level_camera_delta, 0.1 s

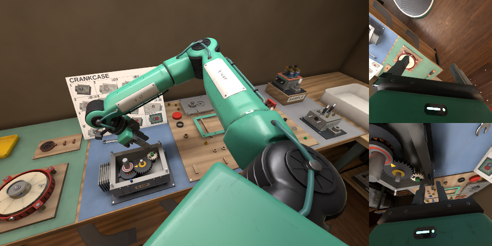R -153 489 424, 54 82 17, -30 0 95, 30. L -516 170 -50, 0 100 0, -66 0 -75, 110. Base. Head -49 42. Camera 598, 0 67 74, 100 0 0

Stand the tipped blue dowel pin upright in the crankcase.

R493505497500500500500 L501500500500500500500 B500500500 E501500
